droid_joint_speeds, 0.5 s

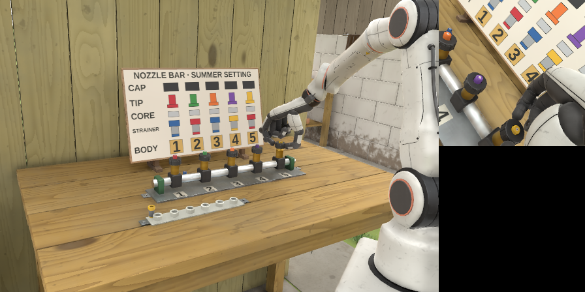R joints 50 15 103 30 47 -86, 525 -384 92, 2 -2 -100, 100 -7 2, 21, tips 24 37 155, 24 96 156, 9 62 105, -14 57 94, -30 56 84. Torso joints 426. Base. Camera 77 825 467, 48 -83 -29, -86 -51 5

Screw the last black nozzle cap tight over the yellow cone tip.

[0.06, 0.59, -0.86, -0.63, 1.50, -1.62, 0.86, 0.001, 0.005, 0.000, 0.000, -0.004, 0.001, 0.000, 0.000, 0.000, 0.000, 0.000, 0.000, 0.000, 0.000, 0.000, 0.000, 0.000, 0.000, 0.000]
